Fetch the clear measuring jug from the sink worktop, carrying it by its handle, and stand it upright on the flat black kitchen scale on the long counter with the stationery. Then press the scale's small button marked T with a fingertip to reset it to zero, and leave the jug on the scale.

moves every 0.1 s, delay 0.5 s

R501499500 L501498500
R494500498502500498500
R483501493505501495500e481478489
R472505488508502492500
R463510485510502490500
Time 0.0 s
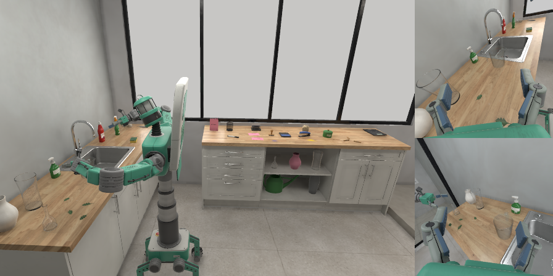C521 R316641691429522433446542572116e404639795 L304664577446531578583504556116e398635481

R459514484512502489500
R457519483513503488500 L502499499
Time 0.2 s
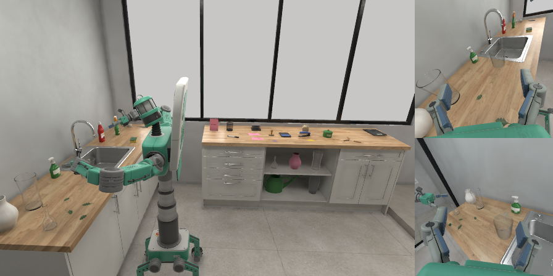C521 R316641691429523433446542572116e404639795 L304664577446531578583504556116e398635481

R457524483513503488500
R458528484513503488500
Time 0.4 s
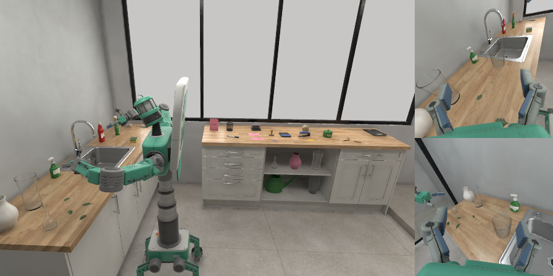C521 R311642689430529435448541575116e401635793 L304664577446531578583504556116e398635481

R459530486512503488500
R460531487512503488500
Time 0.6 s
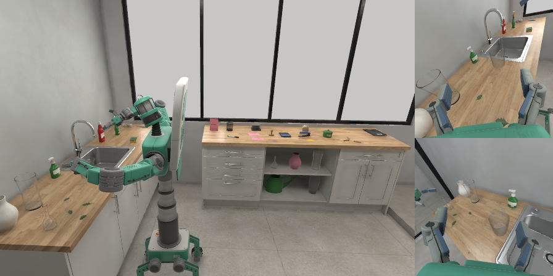C521 R302645686432540439453539579116e394625787 L304664577446531578583504556116e398635481

R462533487513503488500
R463535487513504487500
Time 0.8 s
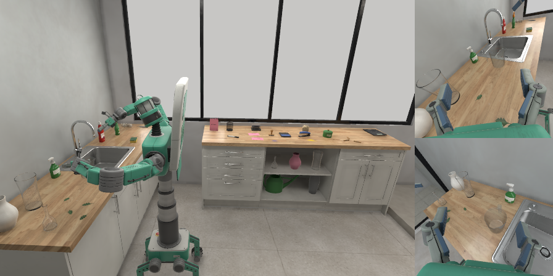C521 R292650682435552445458535584116e385616778 L304664577446531578583504556116e398635481

R464535488513504487500
R465534489514503488500
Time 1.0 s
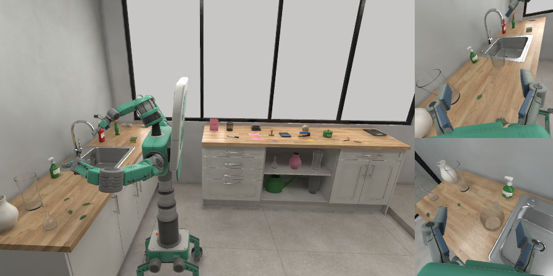C521 R283656678439563452462531587116e375612769 L304664577446531578583504556116e398635481

R469531491513503488500
R474527492512503489500
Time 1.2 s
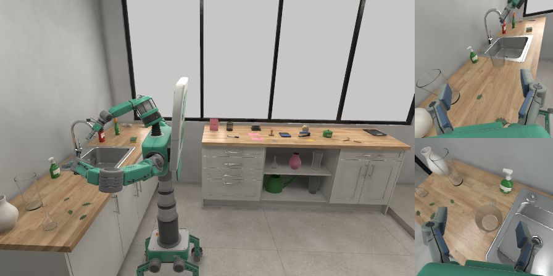C521 R274664675445573459467526591116e366611760 L304664577446531578583504556116e398635481

R480521495510502491500
R485515497508502493500
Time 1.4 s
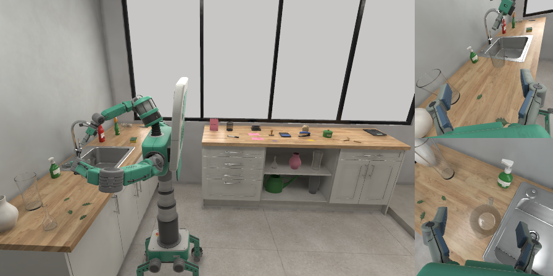C521 R266672671452582468472520594116e356612749 L304664577446531578583504556116e398635481

R492508499506502495500
R498503501
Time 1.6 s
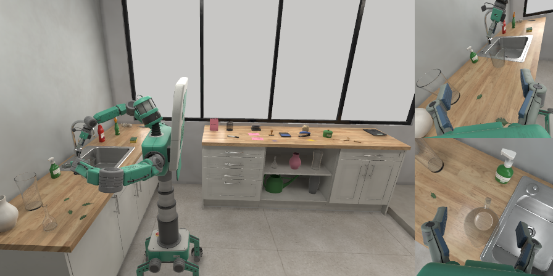C521 R258679668459589478475513596116e347616737 L304664577446531578583504556116e398635481

hold
hold
